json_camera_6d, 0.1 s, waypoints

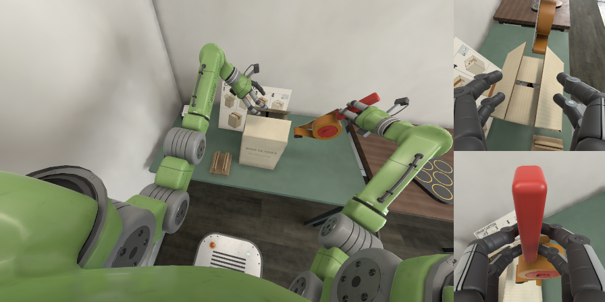R 469 -155 585, -5 -52 85, 83 45 33, 15, tips 18 -15 145, 18 16 146, -18 16 146, -18 -15 146. L 142 -205 638, 74 40 54, -3 82 -57, 76, tips 18 46 146, 18 -46 146, -18 -46 147, -18 46 147. Base. Head 12 55. Camera 788, 0 -57 -82
{"right": {"position": [0.469, -0.155, 0.585], "rotation": [0.556, -0.722, -0.412, 0.830, 0.450, 0.329], "gripper": 0.015, "thumb": [0.018, -0.015, 0.145], "index": [0.018, 0.016, 0.146], "middle": [-0.018, 0.016, 0.146], "ring": [-0.018, -0.015, 0.146]}, "left": {"position": [0.142, -0.205, 0.638], "rotation": [0.668, -0.406, -0.624, -0.032, 0.821, -0.570], "gripper": 0.076, "thumb": [0.018, 0.046, 0.146], "index": [0.018, -0.046, 0.146], "middle": [-0.018, -0.046, 0.147], "ring": [-0.018, 0.046, 0.147]}, "base": [0.000, 0.000, 0.000], "head": [0.211, 0.962]}

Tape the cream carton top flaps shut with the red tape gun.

{"right": {"position": [0.473, -0.155, 0.587], "rotation": [0.554, -0.724, -0.410, 0.830, 0.445, 0.336], "gripper": 0.001, "thumb": [0.018, 0.013, 0.130], "index": [0.018, -0.026, 0.118], "middle": [-0.018, -0.027, 0.116], "ring": [-0.018, 0.027, 0.118]}, "left": {"position": [0.146, -0.206, 0.641], "rotation": [0.673, -0.407, -0.618, -0.032, 0.818, -0.574], "gripper": 0.077, "thumb": [0.018, 0.046, 0.146], "index": [0.018, -0.046, 0.146], "middle": [-0.018, -0.046, 0.147], "ring": [-0.018, 0.047, 0.146]}, "base": [0.000, -0.001, 0.001], "head": [0.208, 0.960]}
